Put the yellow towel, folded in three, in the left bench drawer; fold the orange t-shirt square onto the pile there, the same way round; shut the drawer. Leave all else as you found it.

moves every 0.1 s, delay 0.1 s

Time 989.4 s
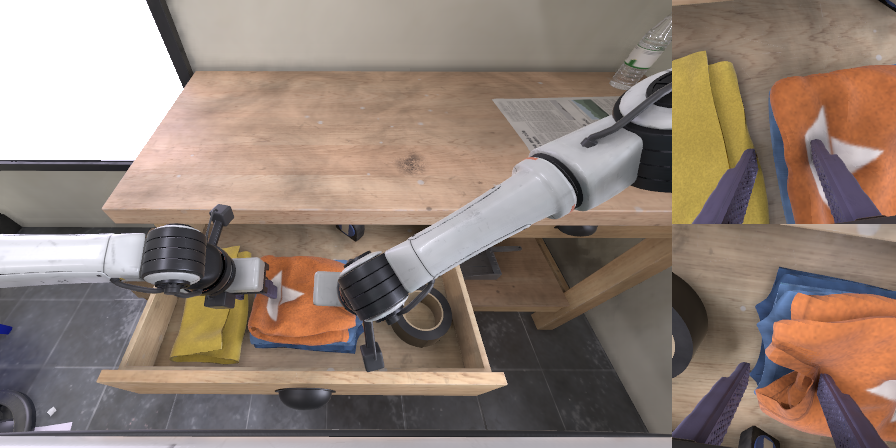C552 R505635310493592538400491501072e573536302 L460637311511596526599489499057e382553277 E500552

R504500500500500500495
R504500500
R505500500500500500494
R505500500
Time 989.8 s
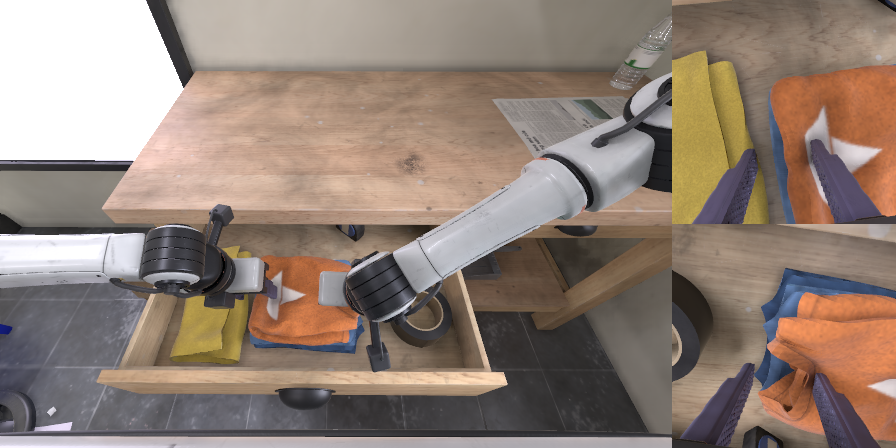C552 R507635310492592538400491501062e575536302 L460637311511596526599489499057e382553277 E500552

R505500500500500499494
R505500500
R505500500500500500495
R505500500 L500501500
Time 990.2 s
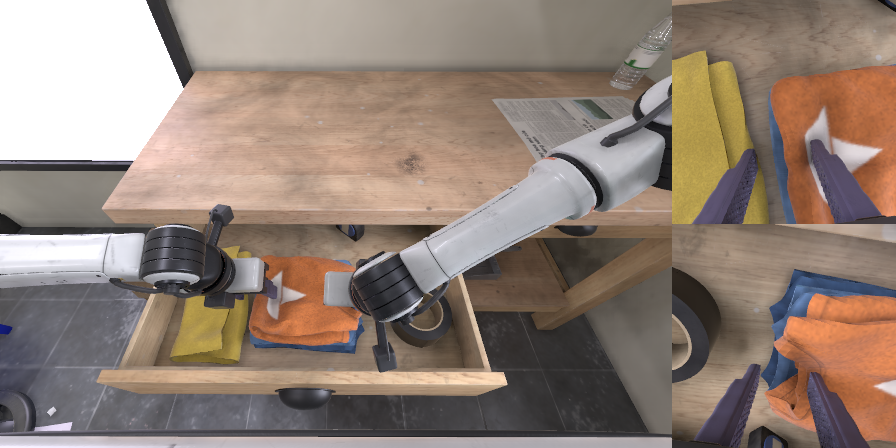C552 R509635310493592538400492501050e577536302 L460637311511596526599489499057e382553277 E500552

R505500500500500500496
R505500500
R505500500500500500497
R505500501
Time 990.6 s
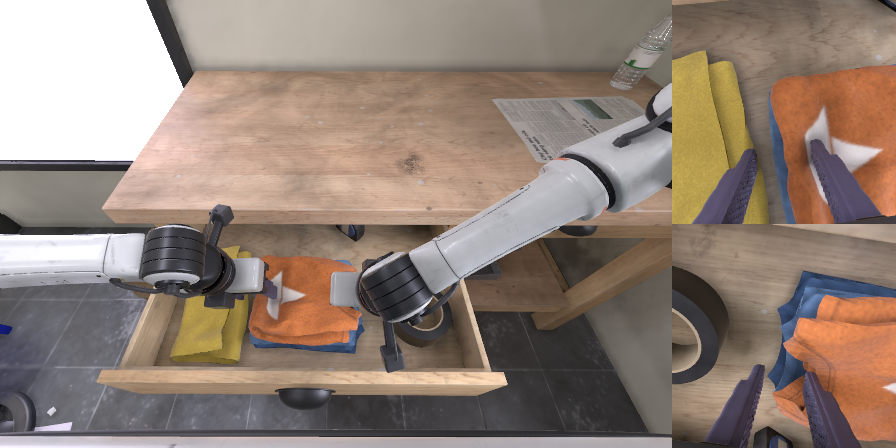C552 R511635310492592538400491501041e579535301 L460637311511596526599489499057e382553277 E500552

R504500501
R504500500
R503500500
R502500500
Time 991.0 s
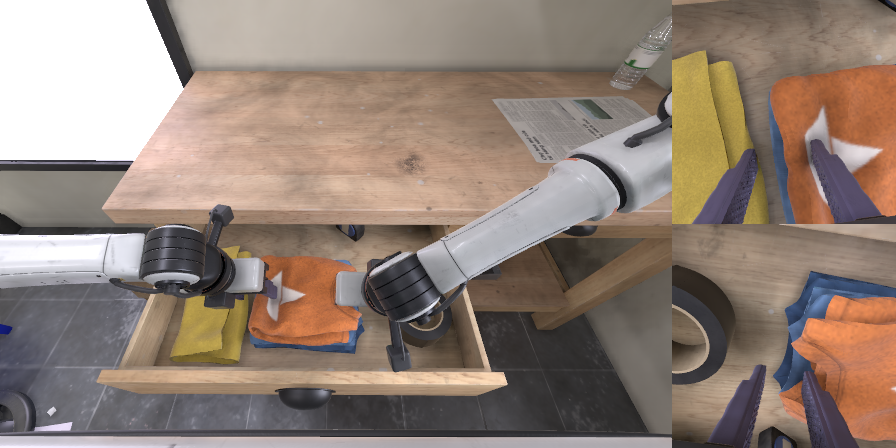C552 R513635310492592538400491501038e581535300 L460637311511596526599489499057e382553277 E500552

hold
hold
hold
R500497500 L499497500
R500494500 L499492499
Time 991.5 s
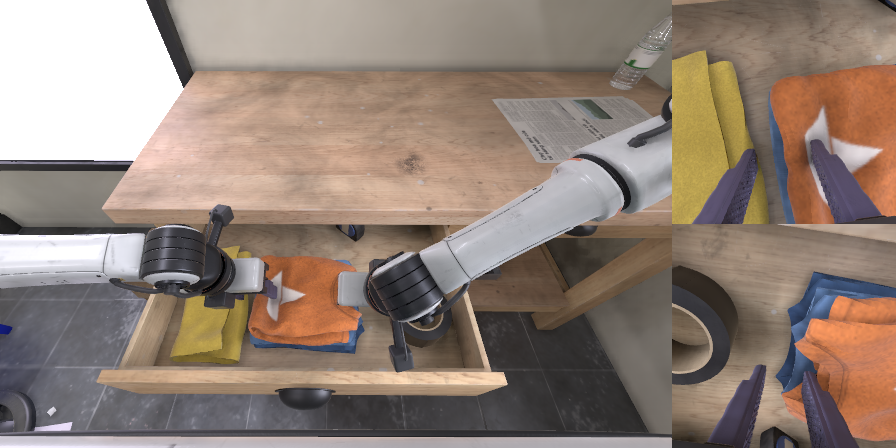C552 R514635310492592538400491501038e582535300 L460637311511596526599489499057e382553277 E500552

R500492500 L500488500500500499500
R501492499 L500486500
R501491499 L499484500
R501489500500500500505 L498482500500500500497
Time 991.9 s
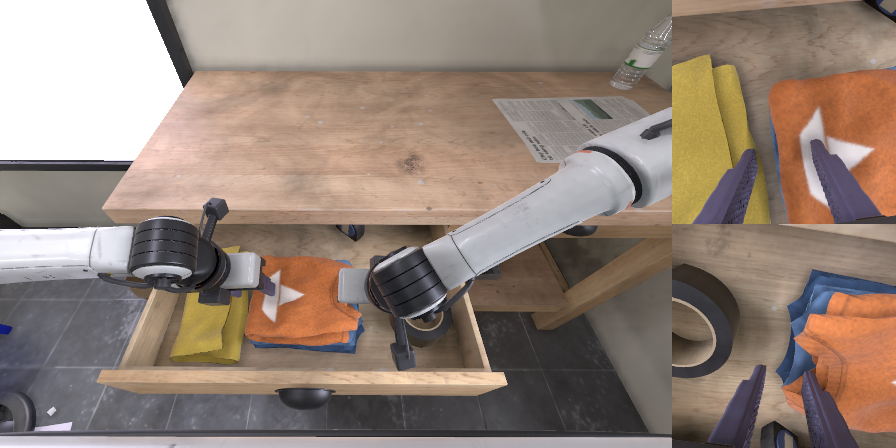C552 R514632309492592538400491501038e582533300 L460632311512596526599488499057e381551276 E500552

R502488501500500501500 L497480501500500499500
R503488501500500502513 L495478502500500498493
R504487502500500503500 L490477503
R505487503500500504519 L486476504500500499496
